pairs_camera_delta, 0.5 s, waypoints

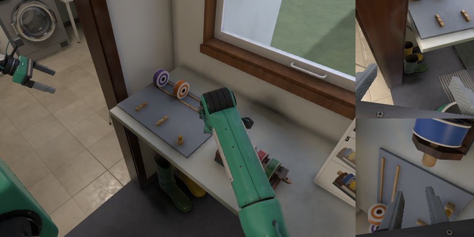R 120 15 824, 9 25 96, -24 95 -22, 33. L -480 -143 940, 71 28 65, 34 67 -66, 110. Camera 741, -3 -70 -71

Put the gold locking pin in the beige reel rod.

R: position x=-35 y=-1 z=+6 rotation rx=+1.7 ry=-5.4 rz=-33.3
